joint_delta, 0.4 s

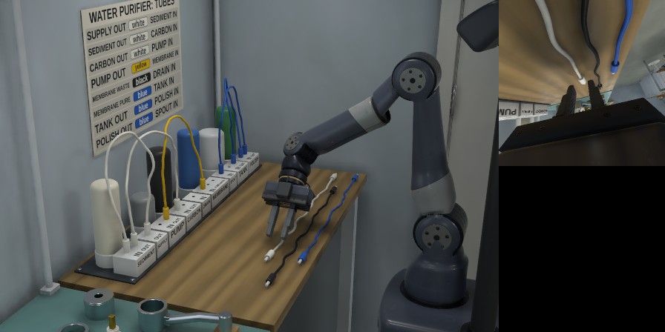R joints 2 18 105 50 67 65, 417 147 845, 3 70 -71, -100 3 -1, 26. Torso joints 300. Base. Camera -53 1498 1526, 35 -87 -34, -93 -37 0

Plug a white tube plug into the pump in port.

R464524502522468490500 B500500500
